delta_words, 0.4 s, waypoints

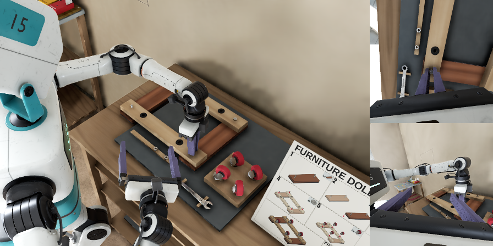R -100 821 674, -15 7 99, 95 29 13, 128. L 36 1004 825, 0 100 0, 45 1 89, 12. Base. Camera 1076, 1 73 69, 100 -1 0

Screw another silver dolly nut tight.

R right 0 L right 2 cw 1 open 15 B500500500
